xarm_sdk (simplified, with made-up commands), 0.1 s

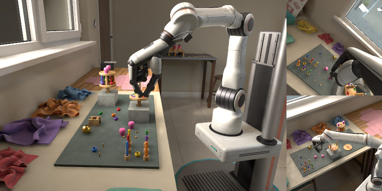R 563 196 181, 1 -2 -100, 99 -14 1, 0, tips 22 58 174, 24 77 175, 9 63 94, -14 58 84, -30 58 76. Base. Camera 745 937 410, -23 -93 -30, -97 23 1
arm.set_servo_cartesian([563.3, 195.7, 181.3, 179.4, 1.1, 82.0])
arm.set_gripper_position(0)
arm.move_thumb(22.3, 57.7, 173.5)
arm.move_index(23.7, 76.9, 174.8)
arm.move_middle(9.2, 62.5, 94.5)
arm.move_ring(-13.7, 58.2, 83.8)
arm.move_little(-30.4, 58.0, 75.6)
base.move(0.0, 0.0, 0.0)

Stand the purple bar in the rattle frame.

arm.set_servo_cartesian([571.7, 245.6, 160.4, 179.9, 0.1, 88.5])
arm.set_gripper_position(23)
arm.move_thumb(21.3, 47.7, 176.5)
arm.move_index(21.7, 83.9, 177.8)
arm.move_middle(9.1, 62.4, 99.8)
arm.move_ring(-13.7, 56.9, 88.1)
arm.move_little(-30.3, 56.6, 79.6)
base.move(0.2, 0.0, 0.0)
